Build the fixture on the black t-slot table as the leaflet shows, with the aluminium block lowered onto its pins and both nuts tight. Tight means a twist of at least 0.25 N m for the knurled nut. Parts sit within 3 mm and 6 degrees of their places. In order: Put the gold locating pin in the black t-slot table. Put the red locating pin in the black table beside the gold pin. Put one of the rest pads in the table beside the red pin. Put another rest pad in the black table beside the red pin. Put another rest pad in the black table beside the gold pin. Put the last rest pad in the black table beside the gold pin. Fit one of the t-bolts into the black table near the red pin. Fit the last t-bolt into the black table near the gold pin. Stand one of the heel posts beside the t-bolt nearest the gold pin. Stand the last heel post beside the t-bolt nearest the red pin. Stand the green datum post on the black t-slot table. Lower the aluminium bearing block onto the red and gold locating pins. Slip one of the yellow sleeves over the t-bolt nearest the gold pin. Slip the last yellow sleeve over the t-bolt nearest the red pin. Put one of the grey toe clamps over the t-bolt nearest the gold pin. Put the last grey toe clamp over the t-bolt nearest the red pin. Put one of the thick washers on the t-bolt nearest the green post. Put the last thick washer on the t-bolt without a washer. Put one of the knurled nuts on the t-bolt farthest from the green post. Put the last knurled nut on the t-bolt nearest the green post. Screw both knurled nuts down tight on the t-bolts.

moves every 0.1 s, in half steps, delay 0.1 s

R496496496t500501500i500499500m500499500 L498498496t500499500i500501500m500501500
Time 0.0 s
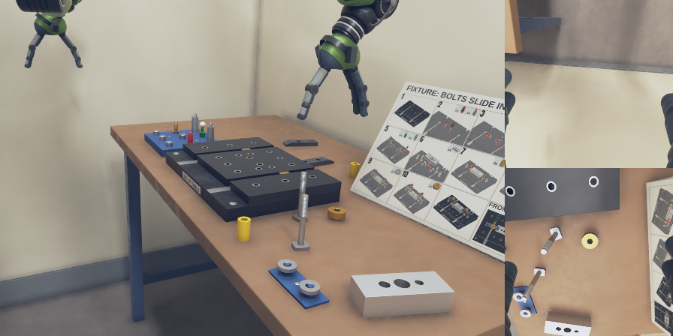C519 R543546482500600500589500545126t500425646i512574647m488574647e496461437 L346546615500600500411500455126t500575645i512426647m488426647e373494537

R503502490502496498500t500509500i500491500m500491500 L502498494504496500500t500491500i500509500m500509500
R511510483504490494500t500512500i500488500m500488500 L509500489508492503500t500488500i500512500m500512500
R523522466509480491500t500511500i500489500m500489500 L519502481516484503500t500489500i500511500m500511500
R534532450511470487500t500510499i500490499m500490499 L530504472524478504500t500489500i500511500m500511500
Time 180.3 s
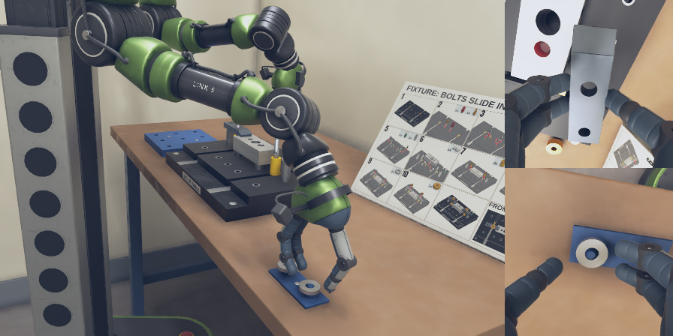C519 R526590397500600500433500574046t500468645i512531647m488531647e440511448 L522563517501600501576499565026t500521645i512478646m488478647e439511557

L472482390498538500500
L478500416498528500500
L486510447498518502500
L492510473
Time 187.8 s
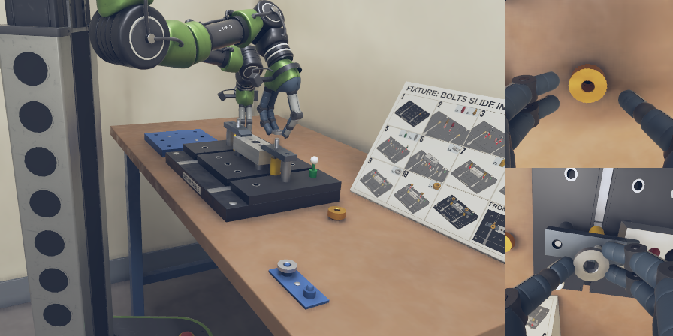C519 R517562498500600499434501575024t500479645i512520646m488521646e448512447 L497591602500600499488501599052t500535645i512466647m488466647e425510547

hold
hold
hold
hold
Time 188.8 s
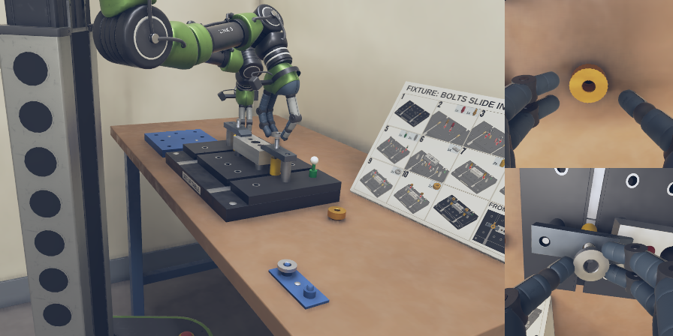C519 R517563500500600500433500574024t500479645i512520646m488521646e449511448 L497591602500600499488501599052t500535645i512466647m488466647e425510547

R498514496
R498514496
R498514498
R498514498
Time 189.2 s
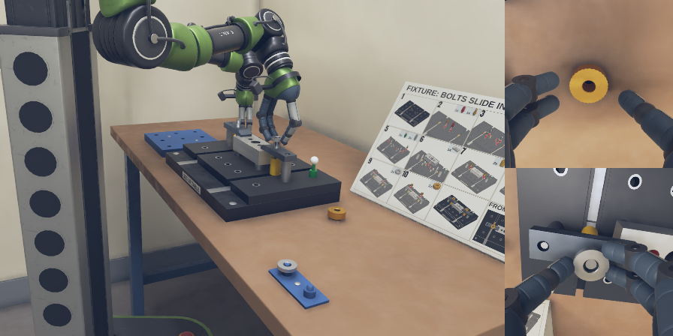C519 R517566500499600501433499574024t500479645i512520646m488521646e449511447 L497591602500600499488501599052t500535645i512466647m488466647e425510547

R498514500
R498514500
R498510500
hold
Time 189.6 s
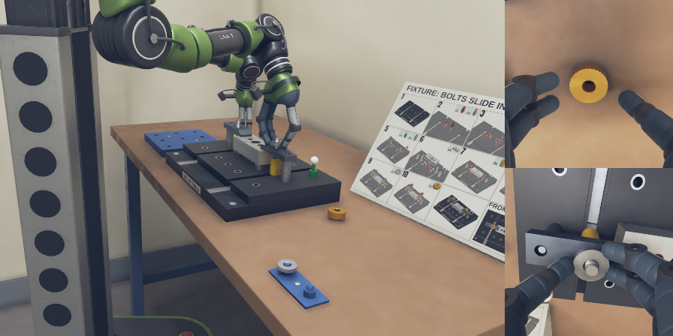C519 R517569500499600501433499574024t500479645i512520646m488521646e449511447 L497591602500600499488501599052t500535645i512466647m488466647e425510547

R498502498
hold
hold
R498500500
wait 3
Rt500505499i500495499m500495499
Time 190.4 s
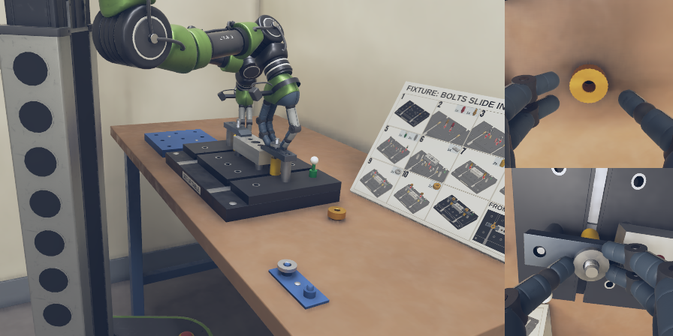C519 R517569500499600500433499574024t500479645i512520647m488521646e449512447 L497591602500600499488501599052t500535645i512466647m488466647e425510547

Rt500501500i500499500m500499500
Rt500499500i500501500m500501500
Rt500498500i500502500m500502500
Rt500496500i500503500m500503500
Rt500495500i500505500m500504500
Rt500489500i500511500m500508500
Rt500488500i500512500
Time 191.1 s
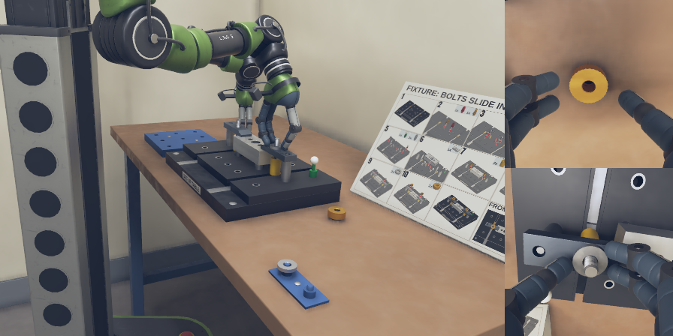C519 R517569500499600501433499574030t500476645i512523647m488525647e449511447 L497591602500600499488501599052t500535645i512466647m488466647e425510547

Rt500489500i500511499
Rt500493500
Ri500502500
Rt500502500i500497500m500498500
